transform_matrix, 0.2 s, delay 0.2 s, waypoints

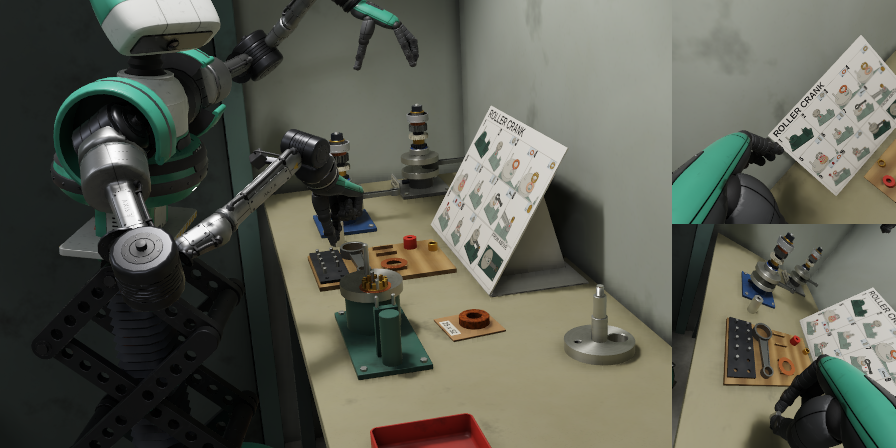R 392 -108 142, 1 3 -100, 31 95 4, 0, tips 15 39 124, 17 56 125, 7 44 63, -10 43 56, -22 42 51. L 480 294 384, 0 -1 -100, -100 1 0, 96, tips 15 12 123, 21 -106 124, 4 -106 125, -13 -107 122, -28 -104 102. Base. Camera 581 -1564 660, -12 94 -32, 99 10 -8
right matrix: -0.950 0.312 0.012 0.392 0.312 0.949 0.035 -0.108 -0.001 0.037 -0.999 0.142; gripper: 0.000; thumb: 0.015 0.039 0.124; index: 0.017 0.056 0.125; middle: 0.007 0.044 0.063; ring: -0.010 0.043 0.056; little: -0.022 0.042 0.051
left matrix: -0.010 -1.000 0.004 0.480 -1.000 0.010 -0.010 0.294 0.010 -0.005 -1.000 0.384; gripper: 0.096; thumb: 0.015 0.012 0.123; index: 0.021 -0.106 0.124; middle: 0.004 -0.106 0.125; ring: -0.013 -0.107 0.122; little: -0.028 -0.104 0.102
base: 0.000 0.000 0.000

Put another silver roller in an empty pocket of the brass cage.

right matrix: -0.952 0.305 0.008 0.445 0.305 0.952 0.032 -0.185 0.002 0.033 -0.999 0.165; thumb: 0.016 0.046 0.122; index: 0.018 0.048 0.123; middle: 0.006 0.043 0.064; ring: -0.011 0.043 0.056; little: -0.021 0.041 0.052
left matrix: 0.002 -1.000 -0.001 0.480 -1.000 -0.002 0.000 0.294 0.000 0.001 -1.000 0.385
